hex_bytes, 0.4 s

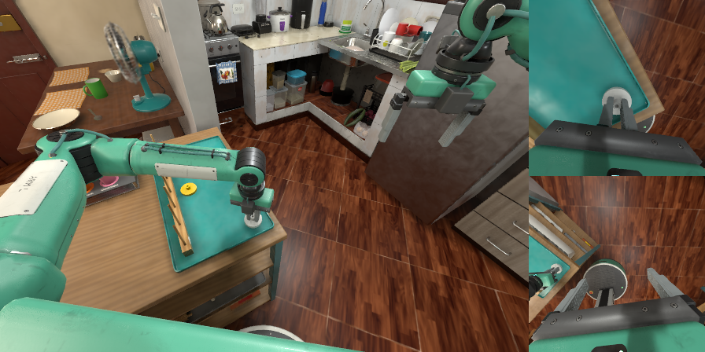R 306 253 350, 0 100 0, 99 0 -13, 110. L -35 542 347, -1 100 0, 97 1 -25, 13. Base. Camera 578, 0 72 69, 100 0 0

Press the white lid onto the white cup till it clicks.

7FF7FF7FF80080080000080D6C03F6800800800FFF800800800
